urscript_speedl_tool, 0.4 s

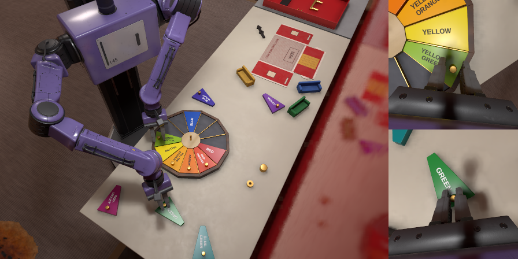R -107 998 313, 20 90 -39, -89 1 -45, 12. L -147 980 596, 8 94 -33, -97 0 -23, 29. Base. Camera 1029, 0 84 54, 100 0 0

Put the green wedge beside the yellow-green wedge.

speedl(in_tool([-0.006, -0.038, -0.180, 0.03, 0.00, -0.05]), a=5) # right
rq_move(254) # right
speedl(in_tool([0.035, -0.133, -0.124, 0.08, 0.01, -0.22]), a=5) # left
rq_move(175) # left
set_base([0.000, 0.000, 0.000])
